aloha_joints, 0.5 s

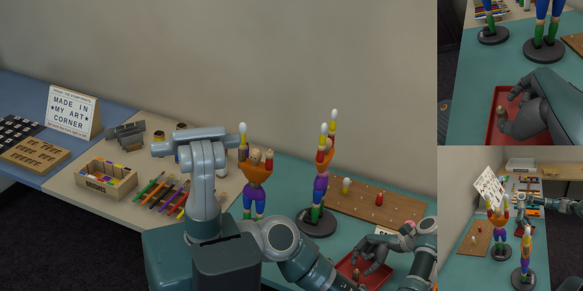R joints -47 38 71 91 109 -105 -35, 143 -488 49, -16 62 -77, 98 21 -3, 19, tips 15 23 124, 15 71 125, 7 43 74, -10 40 66, -21 40 59. Torso joints 574. Base. Camera -730 219 1187, 78 -26 -57, -32 -95 -1
[-0.822, 0.661, 1.235, 1.580, 1.895, -1.830, -0.607, 0.20, 0.015, 0.023, 0.124, 0.015, 0.071, 0.125, 0.007, 0.043, 0.074, -0.010, 0.040, 0.066, -0.021, 0.040, 0.059, 0.574, 0.000, 0.000, 0.000]

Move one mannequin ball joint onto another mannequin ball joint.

[-0.830, 0.717, 1.340, 1.803, 1.970, -1.755, -0.273, 0.22, 0.015, 0.021, 0.124, 0.015, 0.072, 0.125, 0.006, 0.043, 0.074, -0.010, 0.040, 0.065, -0.021, 0.039, 0.059, 0.574, 0.000, 0.000, 0.000]
